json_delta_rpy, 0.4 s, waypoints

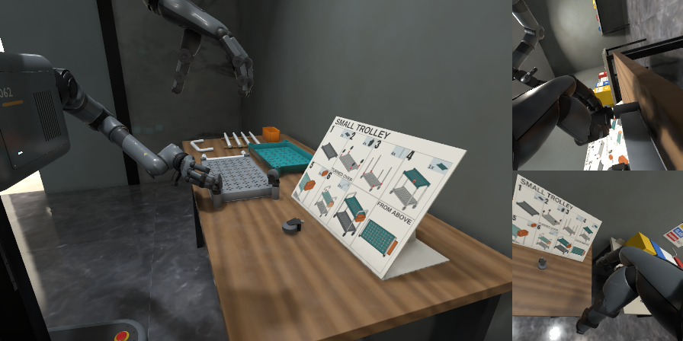R 501 -152 382, -1 0 -100, 97 -26 -1, 96, tips 17 -13 122, 29 106 123, 6 107 125, -18 107 121. L 495 154 75, 90 -31 -31, 22 93 -28, 24, tips 16 -23 123, 25 -58 124, 6 -69 124, -14 -43 56. Base. Camera 502 -655 413, 14 93 -35, 99 -15 0

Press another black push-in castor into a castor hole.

{"right": {"position": {"x": 0.0, "y": 0.2, "z": 0.0}}, "left": {"position": {"x": -0.9, "y": -0.3, "z": -11.2}, "rotation": {"roll": 0.5, "pitch": 0.5, "yaw": 0.1}, "grip": 0.10, "thumb": {"thumb_x": 5.5, "thumb_y": -38.1, "thumb_z": -14.6}, "index": {"index_x": -1.0, "index_y": 15.7, "index_z": -6.8}, "middle": {"middle_x": 0.0, "middle_y": 19.4, "middle_z": -7.0}, "ring": {"ring_x": 0.2, "ring_y": 0.8, "ring_z": 0.7}}}
